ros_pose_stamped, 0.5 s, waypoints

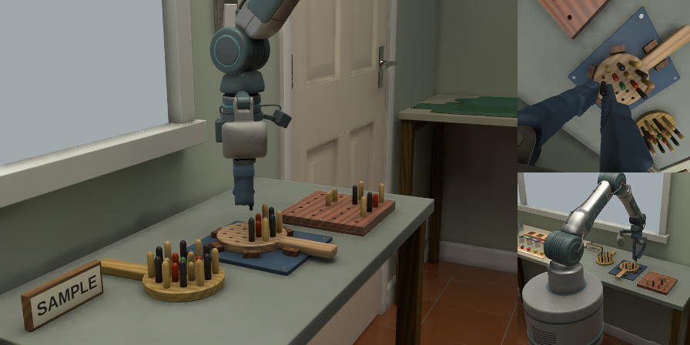R 655 -103 896, 0 1 -100, -44 90 1, 8. Base. Camera 235 839 1200, 37 -90 -25, -93 -38 -2
pose: {position: {x: 0.6553, y: -0.1034, z: 0.8961}, orientation: {x: 0.223, y: -0.975, z: -0.005, w: 0.001}}
gripper: {position: 0.0084}
base: {forward: 0.0000, left: 0.0000, turn_left: 0.000}

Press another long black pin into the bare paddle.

pose: {position: {x: 0.6544, y: -0.1045, z: 0.8739}, orientation: {x: 0.223, y: -0.975, z: -0.005, w: 0.000}}
gripper: {position: 0.0005}
base: {forward: 0.0003, left: 0.0001, turn_left: 0.000}
